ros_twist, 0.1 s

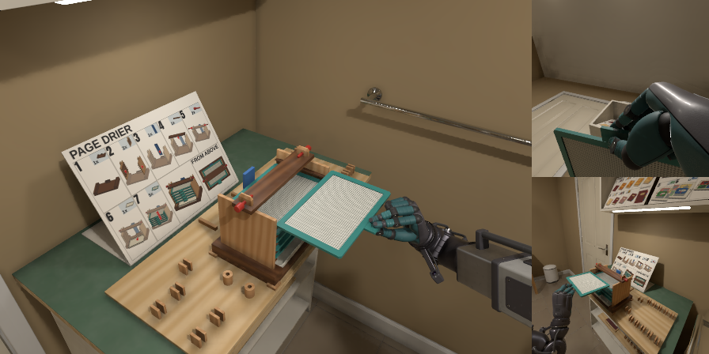R 564 -97 183, 63 77 8, -19 6 98, 1, tips 14 39 121, 22 56 121, 8 53 123, -8 29 64, -17 31 56. Base. Camera 351 481 695, 54 -61 -57, -74 -67 2

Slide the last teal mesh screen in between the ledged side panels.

twist: {linear: {x: 0.000, y: 0.000, z: 0.000}, angular: {x: 0.00, y: 0.00, z: 0.00}}
gripper: {position: 0.000}
thumb: {thumb_x: 0.000, thumb_y: 0.000, thumb_z: 0.000}
index: {index_x: 0.000, index_y: 0.000, index_z: 0.000}
middle: {middle_x: 0.000, middle_y: 0.000, middle_z: 0.000}
ring: {ring_x: 0.000, ring_y: 0.000, ring_z: 0.000}
little: {little_x: 0.000, little_y: 0.000, little_z: 0.000}
cmd_vel: {linear: {x: 0.000, y: 0.000}, angular: {z: 0.00}}
